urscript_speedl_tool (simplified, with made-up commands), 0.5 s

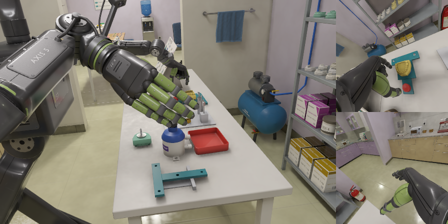R 7 168 445, 70 66 27, 36 0 -93, 96, tips 15 -12 123, 21 106 124, 4 106 125, -13 107 122, -28 104 102. L 36 401 1242, 0 100 0, -89 0 -46, 46, tips 15 -5 125, 15 -89 126, 6 -43 74, -10 -40 66, -21 -39 59. Base. Camera 497, -2 41 91, 100 6 0

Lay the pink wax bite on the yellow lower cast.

right: speedl(in_tool([0.000, 0.000, 0.000, 0.00, 0.00, 0.00]), a=5)
right: rq_move(0)
right: set_thumb([0.000, 0.000, 0.000])
right: set_index([0.000, 0.000, 0.000])
right: set_middle([0.000, 0.000, 0.000])
right: set_ring([0.000, 0.000, 0.000])
right: set_little([0.000, 0.000, 0.000])
left: speedl(in_tool([-0.064, 0.081, 0.001, -0.01, 0.01, -0.73]), a=5)
left: rq_move(133)
left: set_thumb([0.000, 0.000, 0.000])
left: set_index([0.000, 0.000, 0.000])
left: set_middle([0.000, 0.000, 0.000])
left: set_ring([0.000, 0.000, 0.000])
left: set_little([0.000, 0.000, 0.000])
set_base([0.000, 0.000, 0.000])
